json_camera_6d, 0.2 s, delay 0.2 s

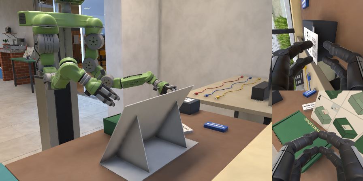R -101 47 1088, 79 58 20, 8 23 -97, 0, tips 18 -4 147, 18 8 147, -18 8 147, -18 -4 147. L 262 44 1554, 66 54 -52, -29 82 49, 20, tips 18 18 146, 18 -18 145, -18 -17 145, -18 19 145. Base. Camera 484, -1 -97 -23
{"right": {"position": [-0.101, 0.047, 1.088], "rotation": [0.610, -0.780, -0.136, 0.078, 0.230, -0.970], "gripper": 0.000, "thumb": [0.018, -0.004, 0.147], "index": [0.018, 0.008, 0.147], "middle": [-0.018, 0.008, 0.147], "ring": [-0.018, -0.004, 0.147]}, "left": {"position": [0.262, 0.044, 1.554], "rotation": [-0.688, 0.171, -0.705, -0.294, 0.823, 0.486], "gripper": 0.020, "thumb": [0.018, 0.018, 0.146], "index": [0.018, -0.018, 0.145], "middle": [-0.018, -0.017, 0.145], "ring": [-0.018, 0.019, 0.145]}, "base": [0.000, 0.000, 0.000]}

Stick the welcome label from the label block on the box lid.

{"right": {"position": [-0.102, 0.046, 1.088], "rotation": [0.610, -0.781, -0.137, 0.078, 0.231, -0.970], "gripper": 0.000, "thumb": [0.018, -0.002, 0.145], "index": [0.018, 0.003, 0.144], "middle": [-0.018, 0.004, 0.145], "ring": [-0.018, 0.000, 0.145]}, "left": {"position": [0.270, 0.047, 1.547], "rotation": [-0.686, 0.172, -0.707, -0.295, 0.823, 0.486], "gripper": 0.012, "thumb": [0.018, 0.013, 0.146], "index": [0.018, -0.012, 0.145], "middle": [-0.018, -0.012, 0.145], "ring": [-0.018, 0.014, 0.145]}, "base": [0.000, 0.000, 0.000]}
